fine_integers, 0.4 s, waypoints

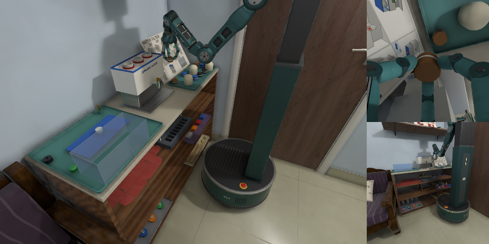R 545 -18 953, 1 -1 -100, -69 72 -1, 32, tips 0 -25 151, 20 12 152, -21 12 152. Base. Camera -75 1032 1362, 36 -71 -61, -90 -44 -2
54459,-1836,95284,-11652,29103,-209,3184,0,-2474,15133,2021,1167,15194,-2130,1230,15186,0,0,0

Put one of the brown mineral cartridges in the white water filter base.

59235,9202,105781,-16091,26856,-254,1711,0,-1344,14638,418,223,14366,-524,284,14438,0,0,-1
